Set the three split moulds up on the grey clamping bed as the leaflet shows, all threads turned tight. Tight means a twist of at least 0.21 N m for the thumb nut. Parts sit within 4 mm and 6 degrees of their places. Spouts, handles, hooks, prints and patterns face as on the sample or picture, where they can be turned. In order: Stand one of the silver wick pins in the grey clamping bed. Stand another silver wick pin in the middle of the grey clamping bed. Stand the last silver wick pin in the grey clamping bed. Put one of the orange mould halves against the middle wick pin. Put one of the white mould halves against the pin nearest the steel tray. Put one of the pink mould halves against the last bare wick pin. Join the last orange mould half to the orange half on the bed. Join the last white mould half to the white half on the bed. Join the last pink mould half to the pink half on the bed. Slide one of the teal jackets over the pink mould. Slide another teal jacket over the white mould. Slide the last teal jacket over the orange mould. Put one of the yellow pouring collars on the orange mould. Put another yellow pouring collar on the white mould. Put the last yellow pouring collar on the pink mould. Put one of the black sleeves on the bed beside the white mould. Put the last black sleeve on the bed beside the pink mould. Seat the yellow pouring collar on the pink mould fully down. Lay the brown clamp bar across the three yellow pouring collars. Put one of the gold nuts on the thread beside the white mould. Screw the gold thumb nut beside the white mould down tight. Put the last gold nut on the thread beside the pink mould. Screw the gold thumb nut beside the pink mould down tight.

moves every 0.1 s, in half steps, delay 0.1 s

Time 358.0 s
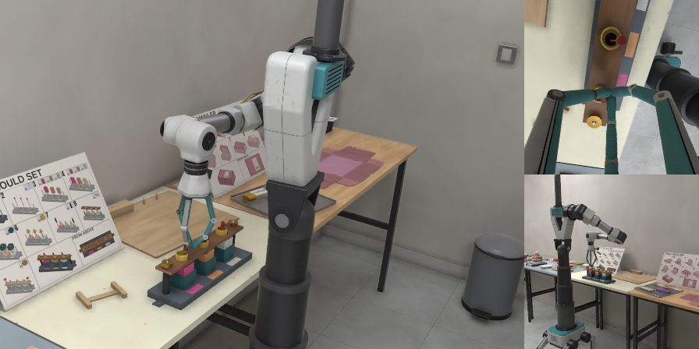C520 R470693622500600500567500426000t500494698i505503698m495502697e513621700

R493498496t500497502i503502502m497502502
R497498497
R497498495
R497498495
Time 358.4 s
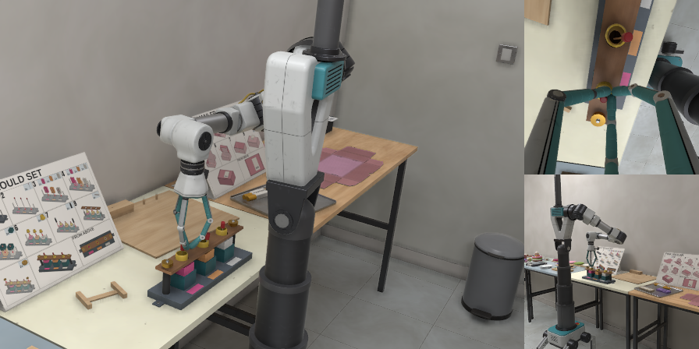C520 R469693622500600500568500426003t500492699i507504699m493504699e512621699

R497498495
R497498497
R497498497
hold
